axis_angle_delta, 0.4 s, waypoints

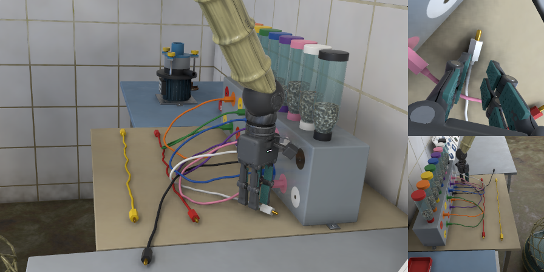R 779 -445 34, 1 1 -100, -89 -45 -1, 28. Base. Camera 327 -1335 503, 32 89 -32, 94 -32 5

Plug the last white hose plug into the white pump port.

position: -1.1 -0.5 -0.3; rotation: -0.52 0.84 -0.13 0.7; gripper: 3.6
base: 0.0 0.0 0.0
